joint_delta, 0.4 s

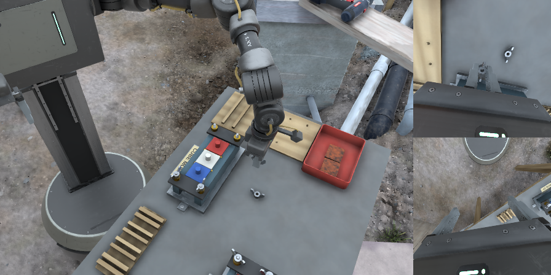R joints 142 20 -113 133 -53 33 -156, 361 -136 1138, 0 0 -100, 0 100 0, 110. L joints 100 37 -122 67 -68 17 -29, 615 421 914, 1 0 -100, 50 -87 0, 17. Torso joints 745. Base. Camera 1036 -23 1716, -54 35 -76, 53 85 1

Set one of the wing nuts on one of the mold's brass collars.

R501501500501500500500500 L589603531772442448727484 B500500500
